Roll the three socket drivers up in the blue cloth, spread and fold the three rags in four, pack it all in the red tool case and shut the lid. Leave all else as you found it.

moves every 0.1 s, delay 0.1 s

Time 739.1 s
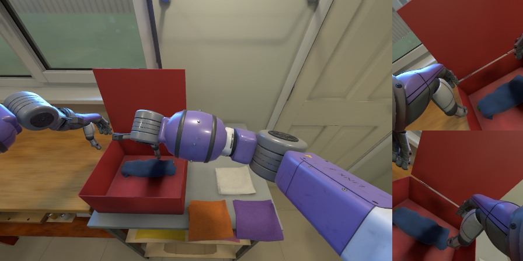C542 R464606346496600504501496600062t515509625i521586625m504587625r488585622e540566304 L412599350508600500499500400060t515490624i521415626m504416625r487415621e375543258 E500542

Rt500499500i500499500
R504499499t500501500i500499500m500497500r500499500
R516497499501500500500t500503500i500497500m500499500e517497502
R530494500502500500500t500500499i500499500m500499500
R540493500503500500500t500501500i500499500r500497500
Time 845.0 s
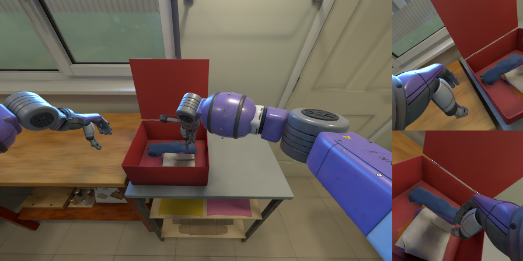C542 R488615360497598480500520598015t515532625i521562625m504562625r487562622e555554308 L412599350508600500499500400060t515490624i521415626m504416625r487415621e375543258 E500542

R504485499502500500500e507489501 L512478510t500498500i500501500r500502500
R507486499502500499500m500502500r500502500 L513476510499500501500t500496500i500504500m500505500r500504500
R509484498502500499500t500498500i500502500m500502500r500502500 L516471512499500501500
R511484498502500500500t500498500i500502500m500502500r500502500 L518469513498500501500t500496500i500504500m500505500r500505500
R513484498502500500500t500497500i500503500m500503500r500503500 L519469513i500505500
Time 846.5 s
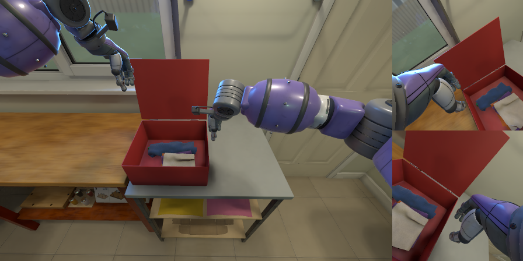C542 R515598357499600495500505600037t515521625i521573625m504573626r487574622e584546300 L443553368506599490498490401033t515477624i521430625m504428625r487430621e398529292 E500542

R542497496503500499500t500498500i500501500m500501500r500501500e532494476 L527469511498501501500t500496500i500503500m500501500r500502500
R536498496503500499500t500495500i500504500m500504500r500504500e527496478 L522475509t500498500i500501500m500503500
R528499497502500500500e520498482 L518481507499500500500i500502500m500501500r500501500
R516500498 L510491504i501500500m500501500
R505500500 Lt500499500i500501500
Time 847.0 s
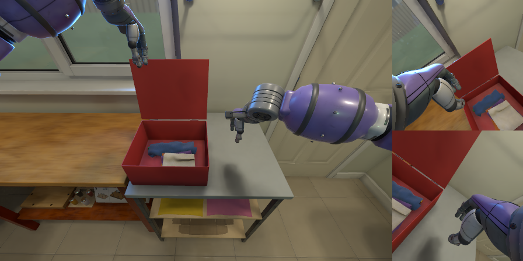C542 R535597355500600500500500600048t515515625i521578625m504578626r487579622e599544289 L456538373505599486497486401025t515473624i521433625m504432625r487432621e413519300 E500542

Lt500495499i500503499m500502500
Lt500501500i499500500m500499500
Lt500497500i500502500m500501500
Lt500503501i500498501
Lm500502500 B504498500
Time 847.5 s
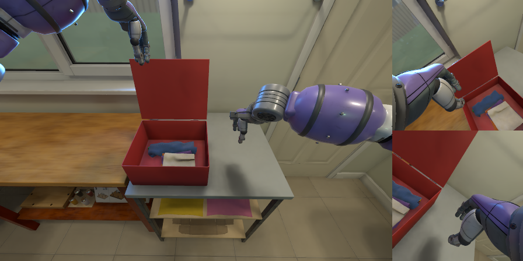C542 R537597355500600500500500600050t515514625i521579625m504579626r487579622e600544288 L457537373505599486497486401023t515472624i521435625m504431625r487433621e414518301 E500542

Li500498500 B515494500
B530488500
B543482501
L503503507 B550479501
B549480500
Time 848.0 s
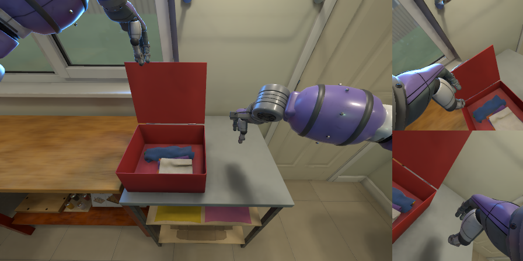C542 R537597355500600501500499600050t515514625i521579625m504579626r487579622e601544289 L457537373505599487497487401025t515473624i521433625m504433625r487433621e414519302 E500542

B542483500
B528488500
hold
hold
hold
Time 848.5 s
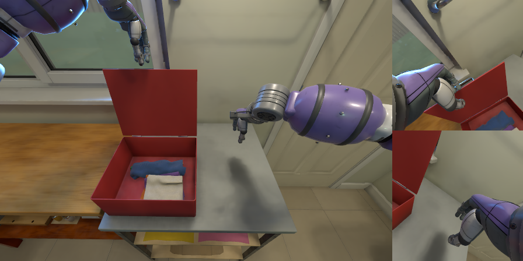C542 R537598354500600500500500600050t515514625i521579625m504579626r487579622e600544286 L457538373505599486497486401025t515473624i521433625m504433625r487433621e413518299 E500542

hold
hold
hold
hold
hold
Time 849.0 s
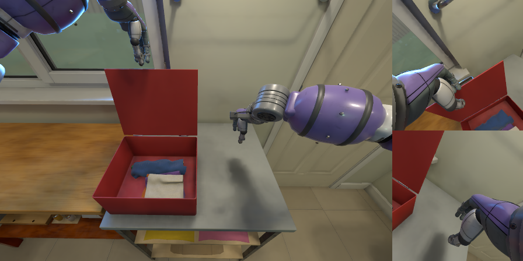C542 R537598355500600500500500600050t515514625i521579625m504579626r487579622e600544287 L457538373505599486497486401025t515473624i521433625m504433625r487433621e414518300 E500542

hold
hold
hold
L502501509
L504501518499500500500
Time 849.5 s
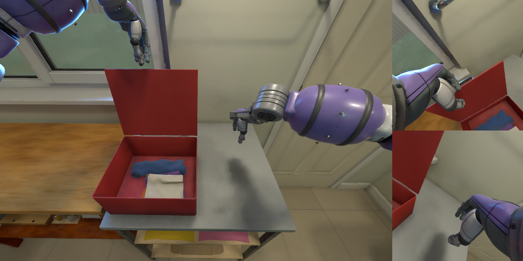C542 R537597355500600500500500600050t515514625i521579625m504579626r487579622e600544288 L457537373505599486497486401025t515473624i521433625m504433625r487433621e414518301 E500542

L506502524
L507503524499500500500
L506505521499500500500
L505507518499500500500
L504508516498500501500
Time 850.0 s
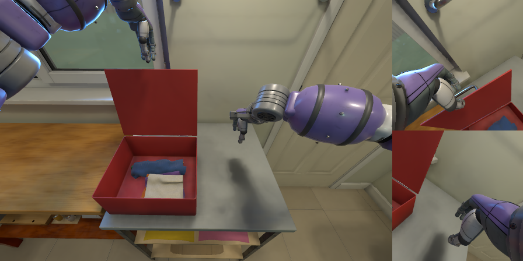C542 R537597355500600500500500600050t515514625i521579625m504579626r487579622e600544288 L460539384505599484497484401025t515473624i521433625m504433625r487433621e426517305 E500542

L504509516
L504509513499500500500
L502508509
L500504505500500500500
hold
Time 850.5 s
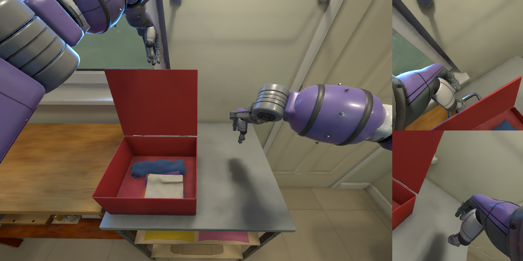C542 R537597355500600500500500600050t515514625i521579625m504579626r487579622e600544288 L462543391505598481497481402025t515473624i521433625m504433625r487433621e440515308 E500542

hold
hold
L500504500499500500500
L500508500498500500500
L500511500498500500500
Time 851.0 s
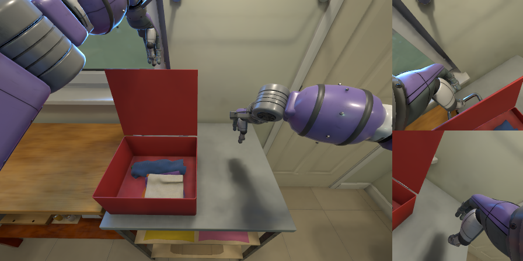C542 R537597355500600500500500600050t515514625i521579625m504579626r487579622e600544288 L461545391505598480497480402025t515473624i521433625m504433625r487433621e441515308 E500542

L500511499498500500500
L500511499497500500500
L500511499497500500500
L501510499497500501500
L500509498497500501500
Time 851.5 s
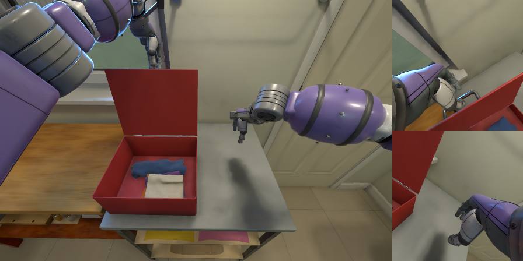C542 R537597355500600500500500600050t515514625i521579625m504579626r487579622e600544288 L461550391505597476497476403025t515473624i521433625m504433625r487433621e443517309 E500542

L500508497497500500500
L499507496497500500500
L499507496
L500506495499500500500
L500505493t499500500
